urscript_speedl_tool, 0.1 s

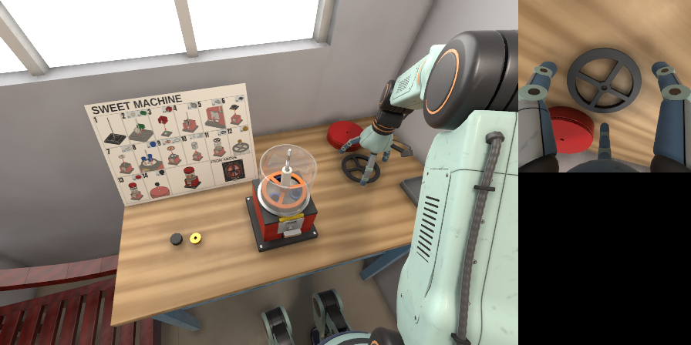R 348 583 498, 0 100 0, -97 0 -25, 142, tips 0 -81 147, 70 40 147, -70 40 147. Base. Camera 619, 0 79 62, 100 0 0

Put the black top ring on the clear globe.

speedl(in_tool([-0.001, 0.001, 0.048, 0.02, -0.08, 0.00]), a=5)
rq_move(0)
set_thumb([0.000, 0.000, 0.000])
set_index([0.000, 0.000, 0.000])
set_middle([0.000, 0.000, 0.000])
set_base([0.000, 0.000, 0.00])
